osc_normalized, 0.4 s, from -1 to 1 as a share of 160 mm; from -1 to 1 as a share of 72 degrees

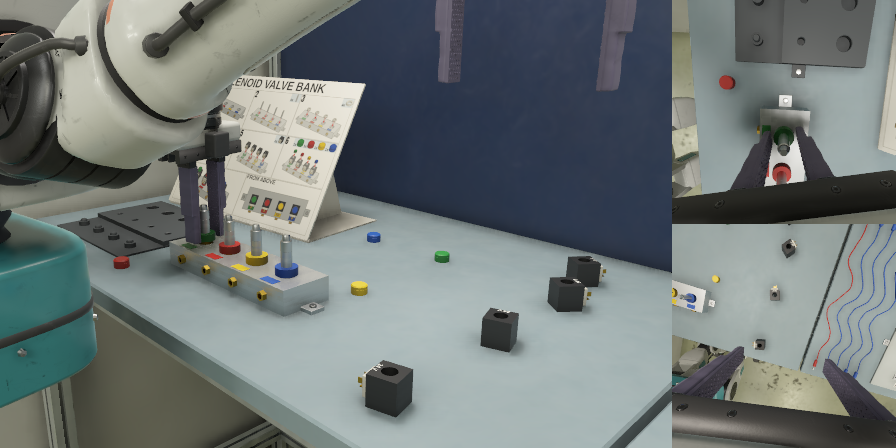R 360 -420 309, 0 0 -100, 0 -100 0, 128. L 462 113 42, 0 1 -100, 100 5 0, 39. Base. Camera -188 -635 339, 77 58 -28, 60 -80 1

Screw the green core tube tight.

[0.000, 0.000, 0.000, 0.000, 0.000, 0.000, -1.00, 0.000, 0.000, 0.000, -0.005, -0.004, 0.005, 1.00, 0.000, 0.000, 0.000]
